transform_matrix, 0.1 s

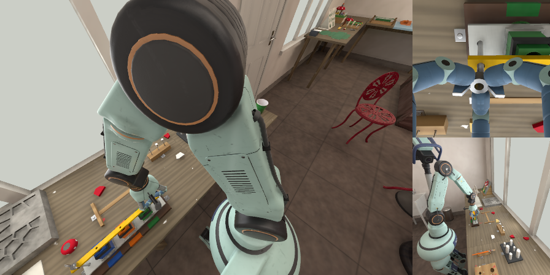R 298 186 134, 0 1 -100, 50 87 1, 13, tips 0 -15 132, 11 6 132, -14 7 132. Base. Camera 24 155 725, 44 -45 -78, -72 -70 0
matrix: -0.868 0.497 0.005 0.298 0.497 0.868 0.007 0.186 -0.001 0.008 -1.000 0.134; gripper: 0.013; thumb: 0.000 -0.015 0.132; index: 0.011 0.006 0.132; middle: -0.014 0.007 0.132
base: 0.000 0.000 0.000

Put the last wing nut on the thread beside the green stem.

matrix: -0.868 0.496 0.004 0.299 0.496 0.868 0.007 0.186 0.000 0.008 -1.000 0.133; gripper: 0.000; thumb: 0.000 -0.011 0.130; index: 0.005 0.002 0.128; middle: -0.007 0.004 0.127
